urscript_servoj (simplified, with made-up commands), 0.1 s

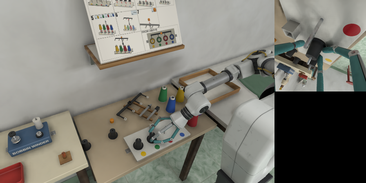R joints 72 46 -106 120 -129 29 102, 373 62 35, 19 66 -72, -97 26 -2, 40, tips 0 -51 198, 10 7 198, -13 7 200. Torso joints 345. Camera -61 409 787, 68 -38 -63, -48 -88 2
servoj([1.2497, 0.8056, -1.8478, 2.0974, -2.2597, 0.5080, 1.7832])
rq_move(197)
set_thumb([0.000, -0.051, 0.198])
set_index([0.010, 0.007, 0.198])
set_middle([-0.013, 0.007, 0.200])
set_torso([0.345])

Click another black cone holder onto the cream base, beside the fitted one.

servoj([1.2502, 0.8053, -1.8498, 2.0955, -2.2571, 0.5069, 1.7821])
rq_move(191)
set_thumb([0.000, -0.043, 0.198])
set_index([0.025, 0.011, 0.202])
set_middle([-0.014, 0.007, 0.200])
